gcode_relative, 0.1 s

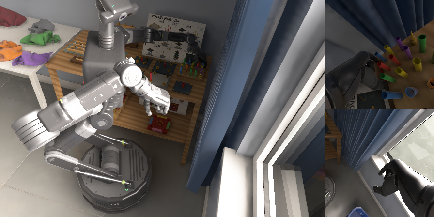R 207 -336 1129, 0 0 -100, 100 8 0, 23, tips 15 20 125, 15 73 125, 7 44 74, -10 40 66, -22 39 59. L 627 450 780, 1 0 -100, -94 35 -1, 44, tips 15 -6 124, 15 -86 125, 6 -44 70, -10 -40 62, -21 -39 56. Base. Camera 100 -948 1757, 15 70 -70, 99 -13 8

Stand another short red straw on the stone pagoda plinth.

T2 G91 G1 X0.1 Y0.1 Z6.1 A0.0 B0.0 C0.0 S29.0
T2 M100 (middle) 0.0 -0.1 -1.4
T2 M100 (ring) 0.0 0.0 -1.3
